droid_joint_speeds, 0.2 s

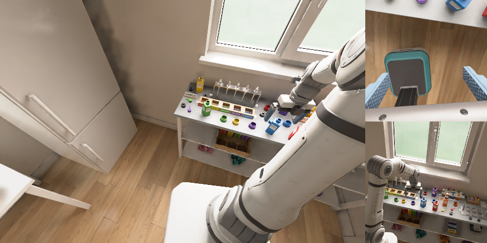R joints 30 12 115 0 53 -30, 439 -220 262, 0 0 -100, 0 -100 0, 110. Torso joints 526. Base. Camera -4 157 751, 61 7 -79, 12 -99 0

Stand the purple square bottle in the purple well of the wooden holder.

[0.04, 0.00, 0.00, 0.02, 0.00, -0.04, 0.00, 0.000, 0.005, 0.001, 0.11]
